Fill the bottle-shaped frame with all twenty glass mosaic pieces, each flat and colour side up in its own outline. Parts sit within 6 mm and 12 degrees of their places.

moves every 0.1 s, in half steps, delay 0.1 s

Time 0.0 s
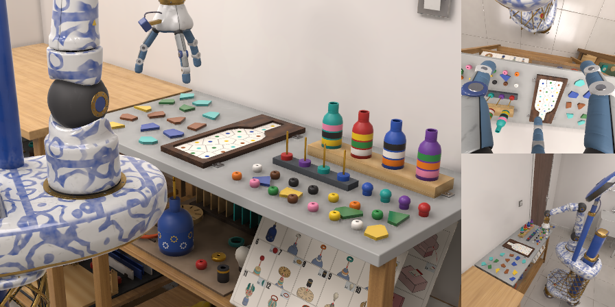C522 R471611659500600500462500592142t500418647i571541647m429541647e435521590

hold
B503503504
B510509515
B519518529
B528527543
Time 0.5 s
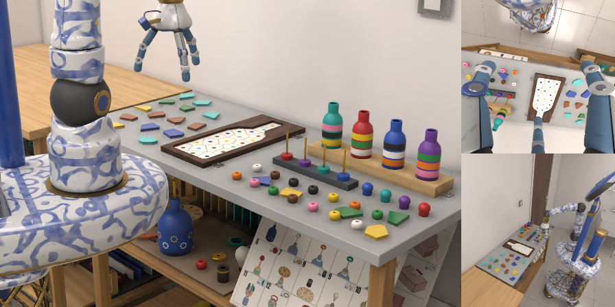C522 R470610663500600500459500591142t500418647i571541647m429541647e436521593

B534533553
B538537559
B539539562
B538539560
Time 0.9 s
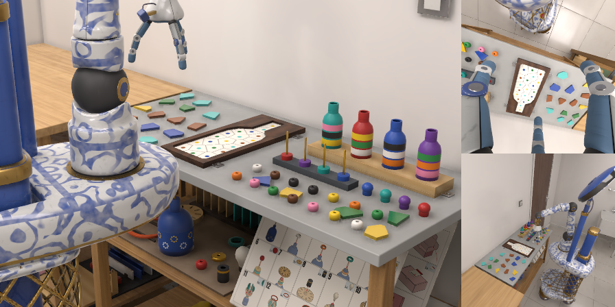C522 R463611690500600500445500583142t500418647i571541647m429541647e440521613

B535535555
B530528545
B522521534
B513512519
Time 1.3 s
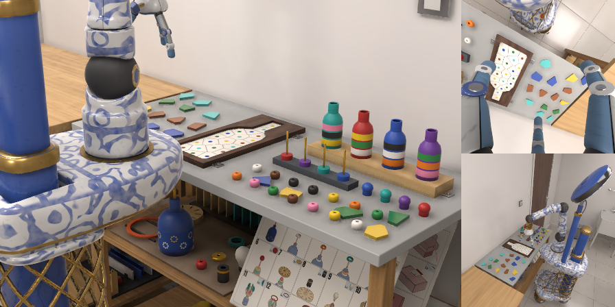C522 R452611715500600500433500574142t500418647i571541647m429541647e441521636

hold
hold
hold
hold
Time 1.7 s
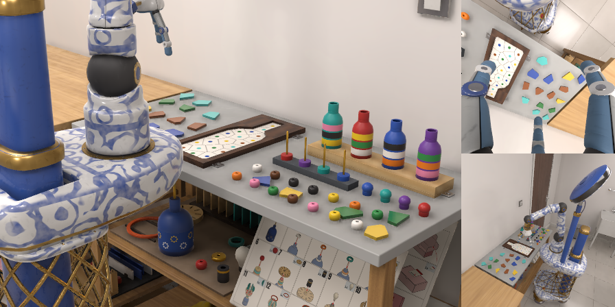C522 R450611718500600500431500573142t500418647i571541647m429541647e441521641

hold
hold
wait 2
Rt500515506i493497503m506496503
Rt500547510i480490508m519489508
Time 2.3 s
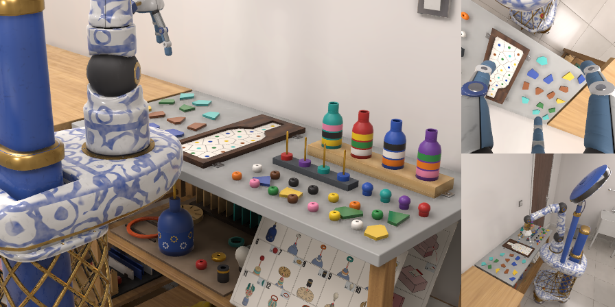C522 R450611718500600500431500573142t500418647i571541647m429541647e441521641

Rt500577503i459480510m539477510
Rt500593481i451476506m547472506
Rt500571473i463482502m535479502
Rt500538479i480490499
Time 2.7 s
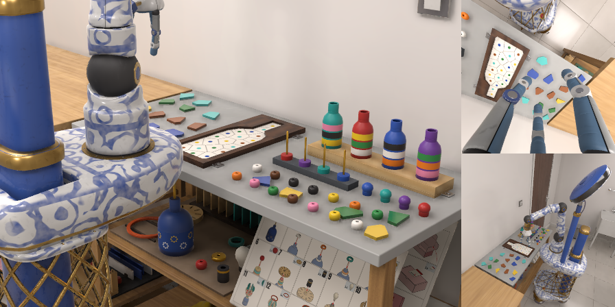C522 R450611718500600500431500573046t500495652i536524657m462522657e441521641

hold
Rt500498501i496497497m505497497
Rt500489508i490492486m507496487
Rt500477513i497494468m507497469
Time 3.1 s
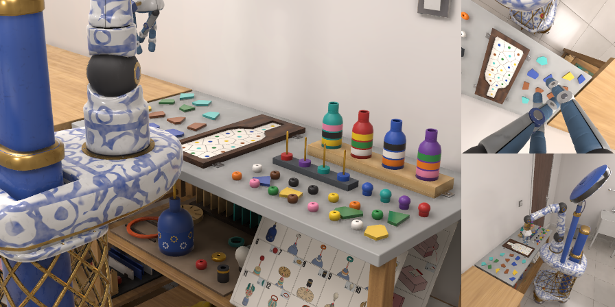C522 R450611718500600500431500573033t500532632i516514656m482510656e441521641

Rt500472513i504499458m500501458
Rt500478509i507502470m493504467
Rt500484507i503504483
Rt500493502i503502493m497503496
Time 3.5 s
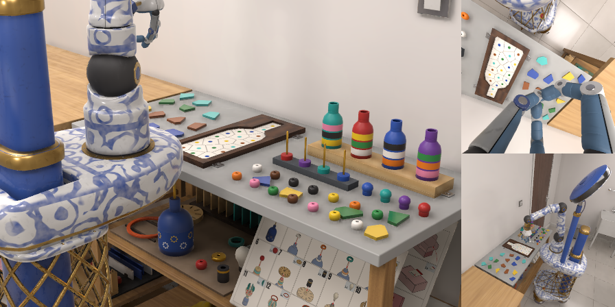C522 R450611718500600500431500573009t500507645i514507616m486506616e441521641

Rm499502498
Ri501501497
R504504497500506500500
R511510491500518500500
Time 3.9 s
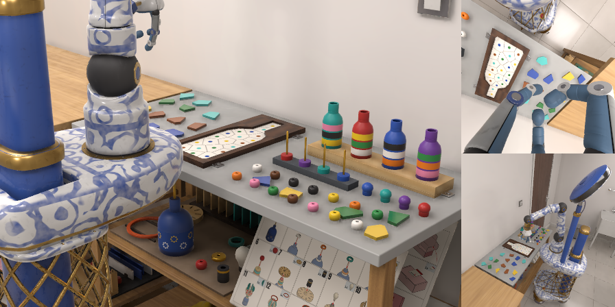C522 R450611718500600500431500573009t500500647i516509609m484510609e441521641

R527524477500542500500
R543540465500568500500
R554548455500588500500
R561552449500600500500
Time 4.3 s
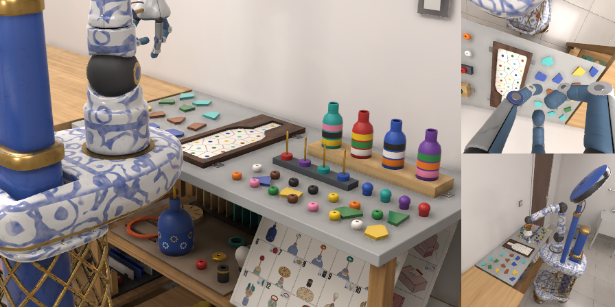C522 R455616713500600500456500590009t500500647i516510608m484510609e441521640

R563552446500604500500
R563552446500604500500
R563552448500604500500
R563554448498604498500
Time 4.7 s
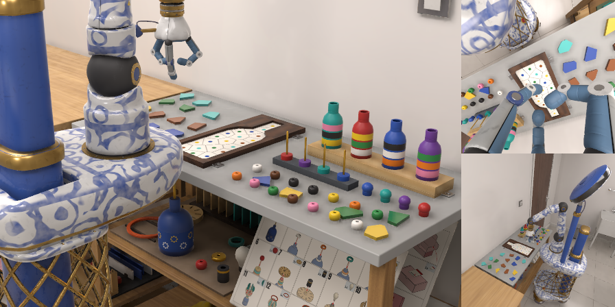C522 R469627702499600500530500595009t500500647i516510608m484510609e443521638

R563554448498604498500
R561552447500602500500
R561552445500602500500
R563552448498602498500
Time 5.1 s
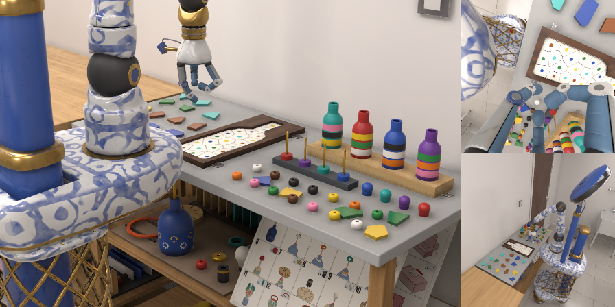C522 R482639690499600500588501547009t500500647i516510608m484510609e447521642

R563552448498604498500
R563552448500604498500
R563552448500604500500
R563552448498602500500
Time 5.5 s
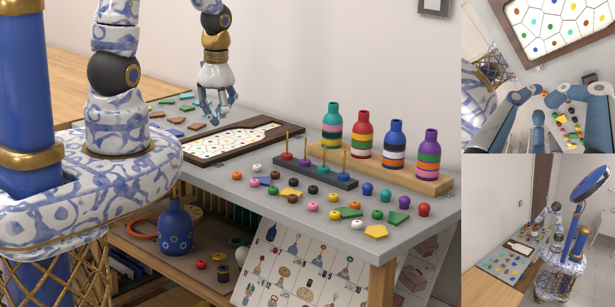C522 R495651679499600500596501472009t500500647i516510608m484510609e455524649

R563554448498602498500
R563552448498602498500
R559550451500596498500
R554548459500586498500
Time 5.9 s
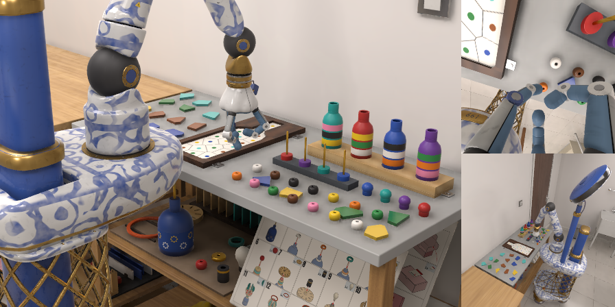C522 R509662667499600500550500413009t500500647i516510608m484510609e468530658

R536534470500558500500
R520518484500530500500
R507506493500512498500
hold
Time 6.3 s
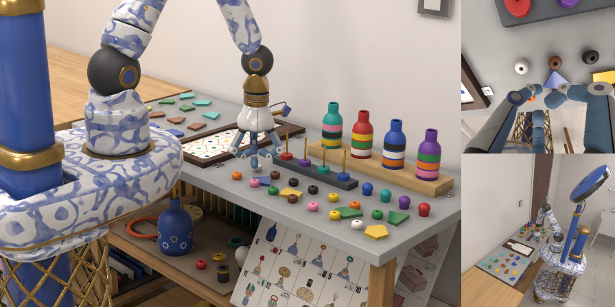C522 R517670660499600500506500400009t500500647i516510608m484510609e478536661

hold
R500500502500500500500
hold
R498502500
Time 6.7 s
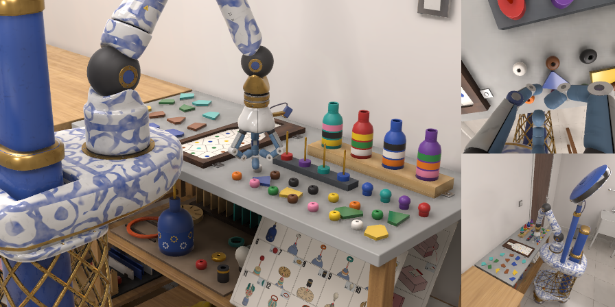C522 R517670660500600500504500400009t500500647i516510608m484510609e478536661

R499508496498500500500
R499514496
R499522496
R498522498
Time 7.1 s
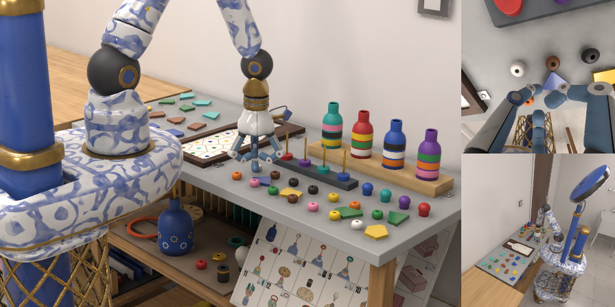C522 R517672659500600500504500400009t500500647i516510608m484510609e479537662

R500518500
R502512498
R505506495
R509500491
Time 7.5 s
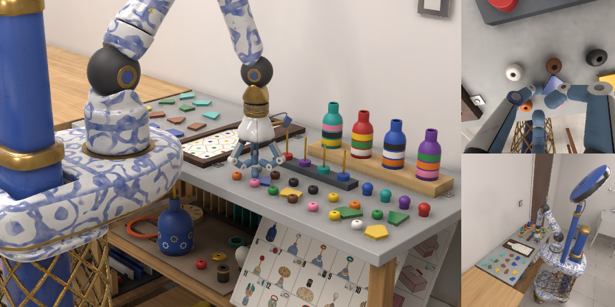C522 R517676659500600499504499400009t500500647i516510608m484510609e483539662

R516498486
R520500482
R521500480
R518500482
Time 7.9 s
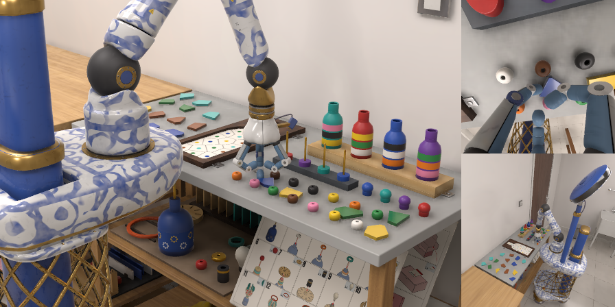C522 R520676656500600500504500400009t500500647i516510608m484510609e485540661

R514500488
R509498495
R502496498
R498488502
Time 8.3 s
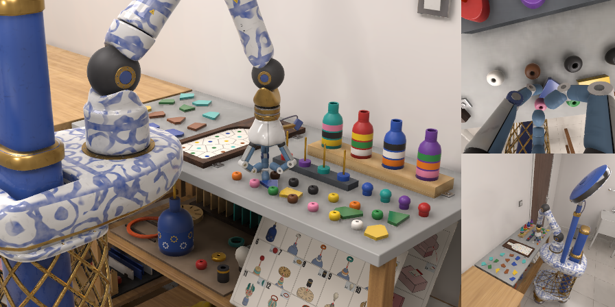C522 R523676654500600500504500400009t500500647i516510608m484510609e486540660

R498474502
R498464500
R500462500
R500470500
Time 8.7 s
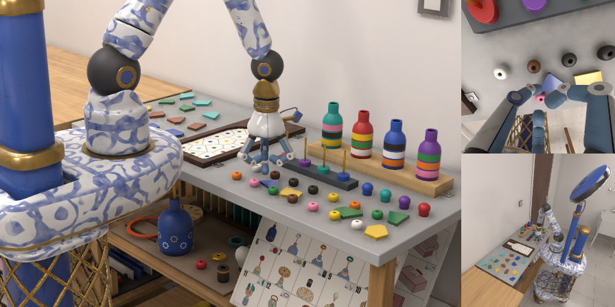C522 R523670654500600500504500400009t500500647i516510608m484510609e482537659

R500484500
hold
hold
hold
R509500495500508500500
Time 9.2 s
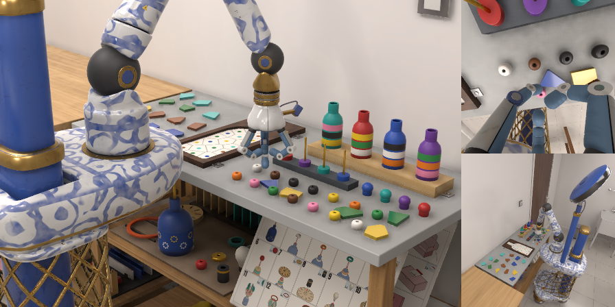C522 R523667654500600500504500400009t500500647i516510608m484510609e479535659

R519504490500518500500
R535510482500534500500
R547514478500546500500
R541512481500538500500
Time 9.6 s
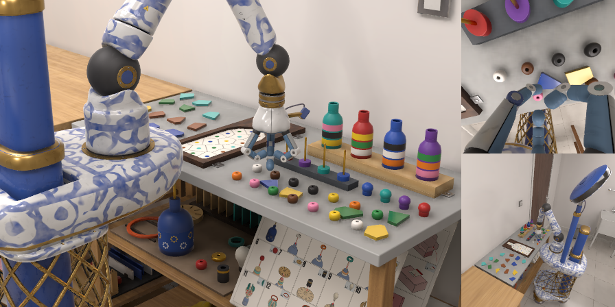C522 R527668652500600500490500400009t500500647i516510608m484510609e482537660

R526506487500524500500
R511502493500512498500
hold
hold
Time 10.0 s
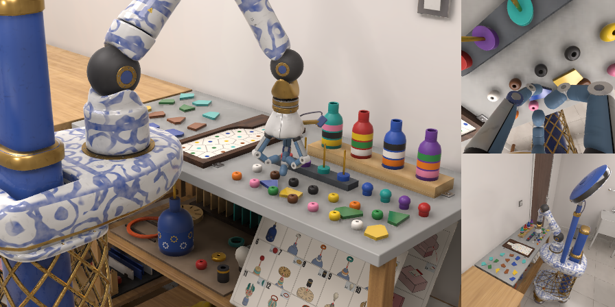C522 R533670649500600500470500405009t500500647i516510608m484510609e486541661

hold
R498506500
R496512499
R498518500
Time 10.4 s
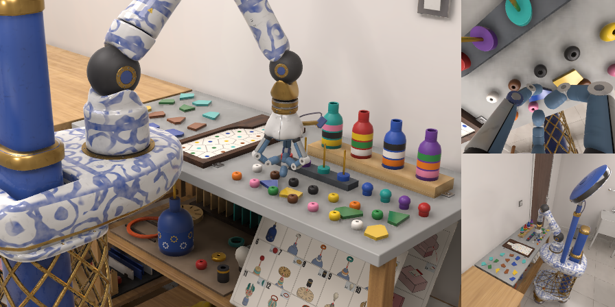C522 R533671648500600500470500405009t500500647i516510608m484510609e487541661

R498522500
R500522500502500500500
R500516500
R497508496500500500500
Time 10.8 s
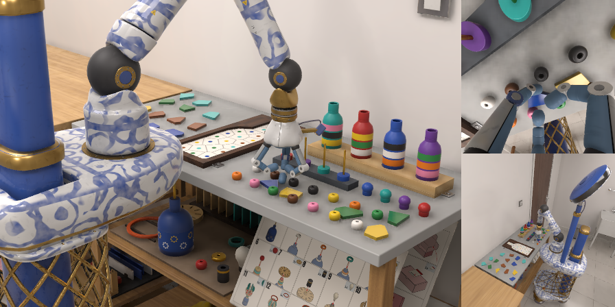C522 R532675649500600500470500405009t500500647i516510608m484510609e490543661

R493502493
R491498493
R491498495
R494496497
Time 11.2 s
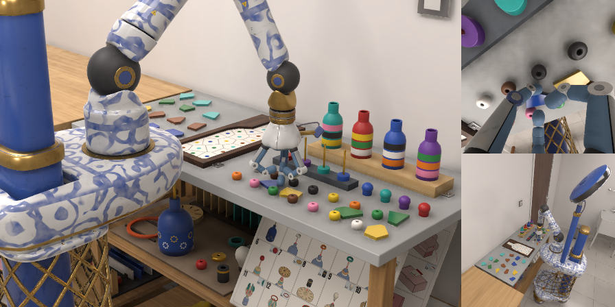C522 R531676647500600500470500405009t500500647i516510608m484510609e490543660

R500492500
R502480502
R502468502
R500462500
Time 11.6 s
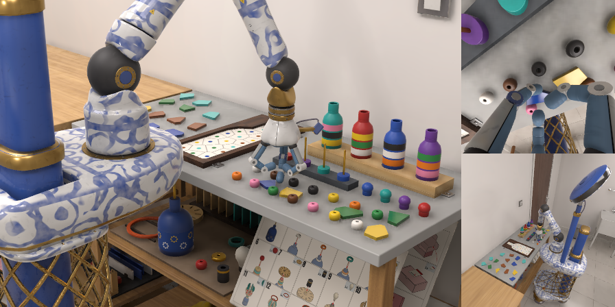C522 R531673647500600500470500405009t500500647i516510608m484510609e488542660

R500464498
R500478500
hold
R502500500
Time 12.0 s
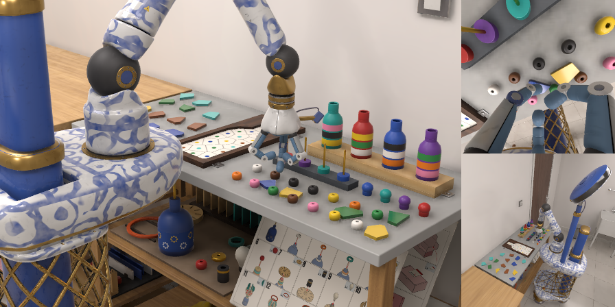C522 R531667647500600500470500405009t500500647i516510608m484510609e484538659

hold
hold
hold
R500498498500492500500
R499498494500478500500
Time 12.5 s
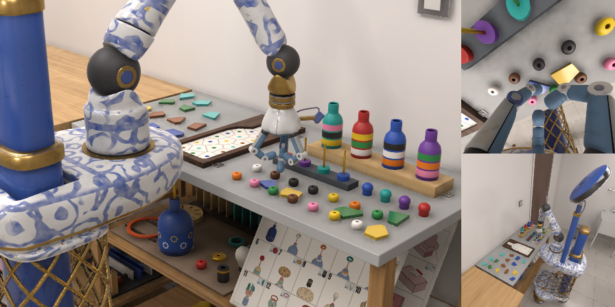C522 R531667647500600500470500405009t500500647i516510608m484510609e484538660

R500498486500450500500
R499500480500424500500
R499500476500406500500
R499500474500396500500
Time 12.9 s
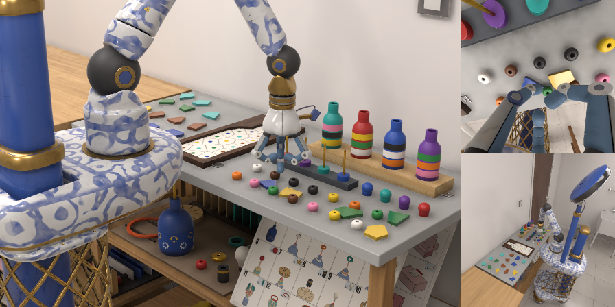C522 R531667645500600500504500400009t500500647i516510608m484510609e485537655

R500498472502392500500
R498498471502390500500
R498502471500390500500
R500506472500390498500
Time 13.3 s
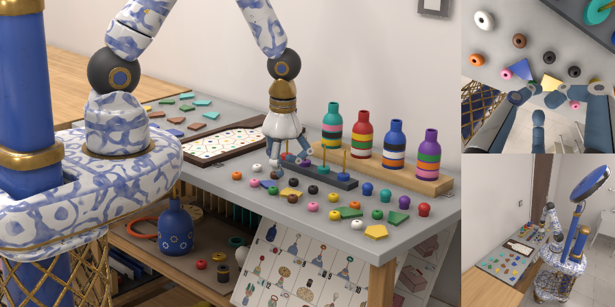C522 R530666639499600500574501433009t500500647i516510608m484510609e486535645

R500508472500392500500
R498508471500394500500
R499510474500400500500
R499510476500410500500
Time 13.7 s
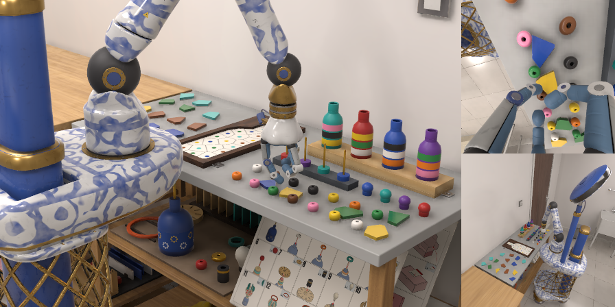C522 R530668633500600500600500507009t500500647i516510608m484510609e488535635

R500506484500438500500
R499504492500466500500
hold
hold
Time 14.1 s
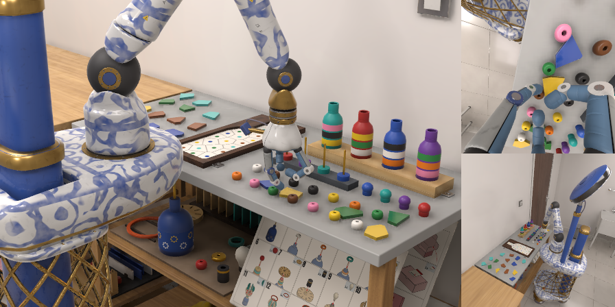C522 R530670629500600500585500553009t500500647i516510608m484510609e489536630

R500498500500500500500
hold
R500500500
hold
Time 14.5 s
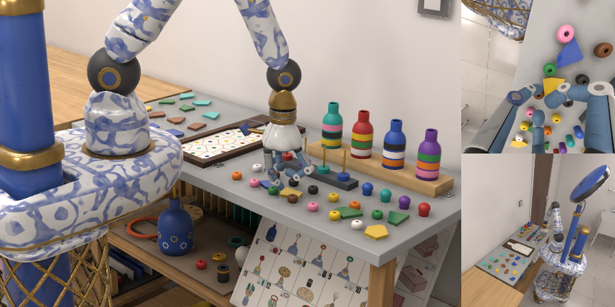C522 R530670629500600500584500554009t500500647i516510608m484510609e489536629

R500506500
R498512500
R498520502
R500522502
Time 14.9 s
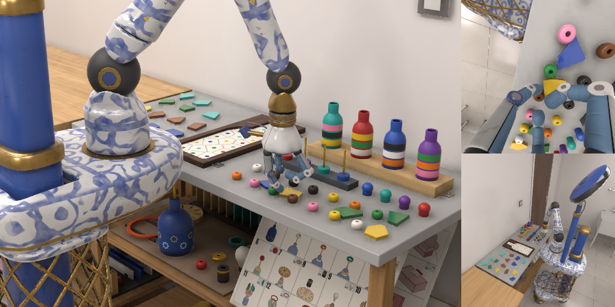C522 R530672629500600500584500554009t500500647i516510608m484510609e490537629

R500520500
R500516500
R504508502
R509502505
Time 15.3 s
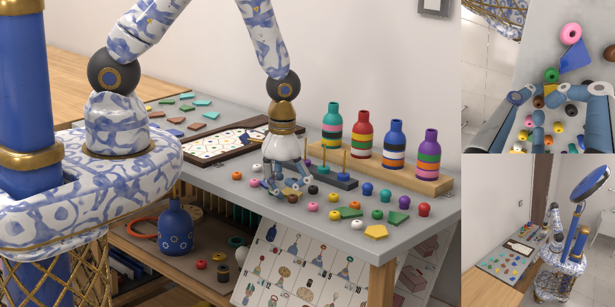C522 R530676629500600500584500554009t500500647i516510608m484510609e494540630

R515500508
R521500511
R519498510
R511498507
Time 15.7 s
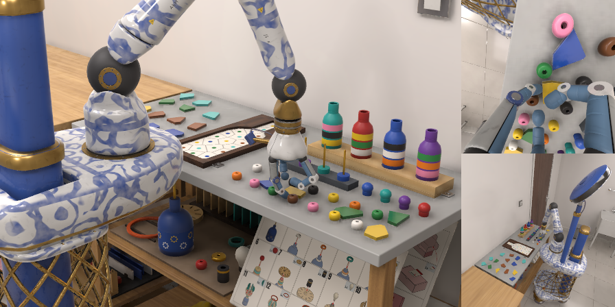C522 R533676631500600500584500554009t500500647i516510608m484510609e495541631

R504496502
R500492500
R498480498
R498468498
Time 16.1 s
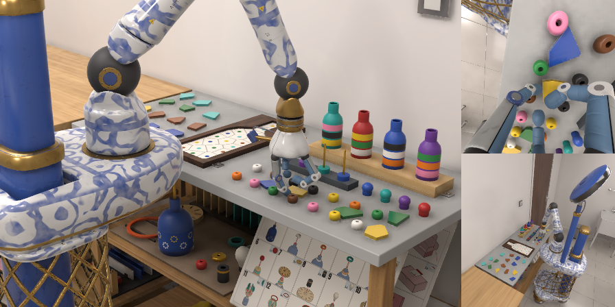C522 R534674632500600500584500554009t500500647i516510608m484510609e495541631

R498462500
R500464500
R500478500
hold
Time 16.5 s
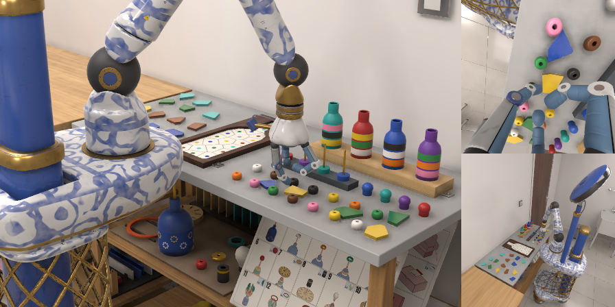C522 R534667631500600500584500554009t500500647i516510608m484510609e490536631

hold
hold
R500498502502508500500
R501498504502518500500
R501498510500538500500
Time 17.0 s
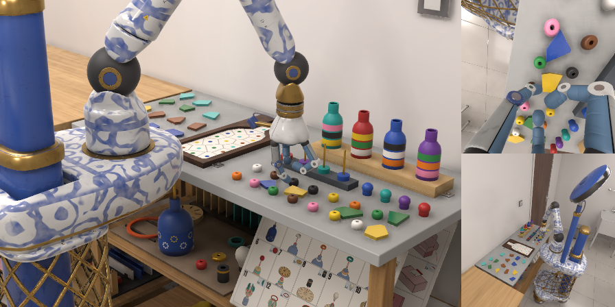C522 R534667632500600501587500550009t500500647i516510608m484510609e489536631

R498500518498562500500
R497504524500582500500
R499508526500594500500
R499510526500598500500
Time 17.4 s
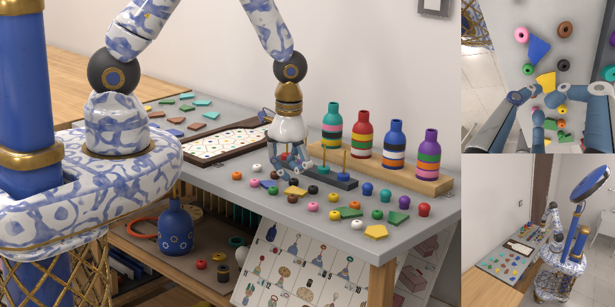C522 R534667636500600500600500503009t500500647i516510608m484510609e489536636

R499508526500598500500
R497508524500590500500
R497508520500574500500
R498506514500548500500
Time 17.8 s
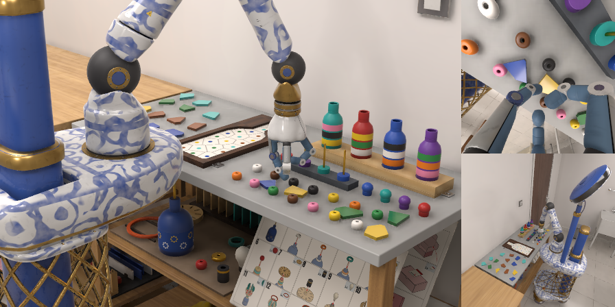C522 R533669641500600500579500439009t500500647i516510608m484510609e489538645

R499502506500526500500
R500500502
hold
hold
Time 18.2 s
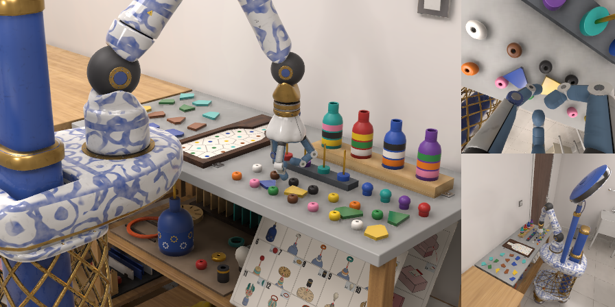C522 R533670642500600500567500426009t500500647i516510608m484510609e489538649

hold
R500506500
R502512498
R502520498
R500524500
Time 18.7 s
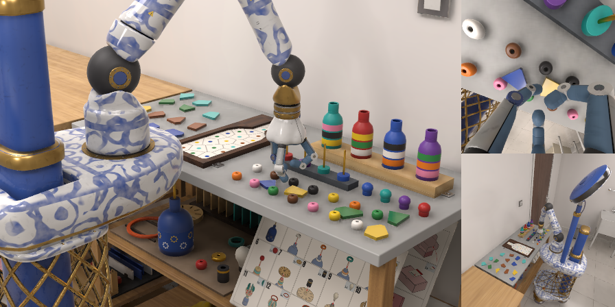C522 R534671642500600500567500426009t500500647i516510608m484510609e490539649

R500522500
R500514500
R504508497
R509502493
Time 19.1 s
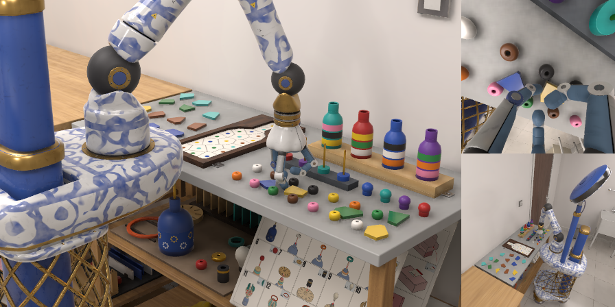C522 R534676642500600500567500426009t500500647i516510608m484510609e493542649

R518500486
R523500481
R527500479
R525500481500500502500
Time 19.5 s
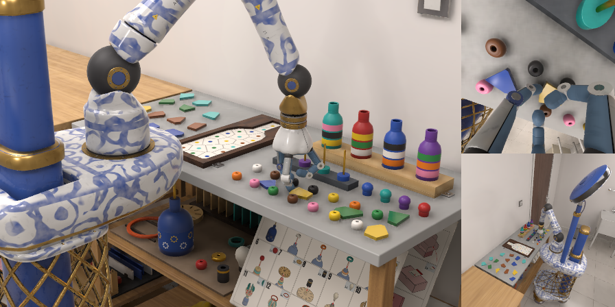C522 R538676639500600500567500426009t500500647i516510608m484510609e495543647

R520500484
R511498489
R504496497
R500492500
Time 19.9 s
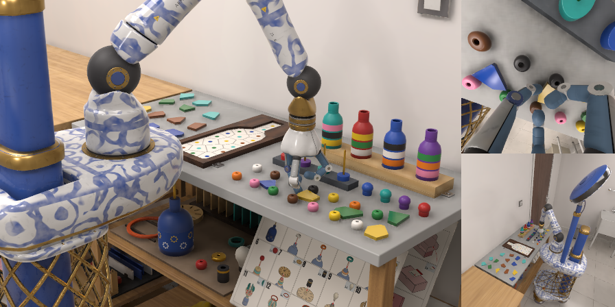C522 R541676636499600500567501426009t500500647i516510608m484510609e497545646

R498480502
R498466500
R498462500
R500466500
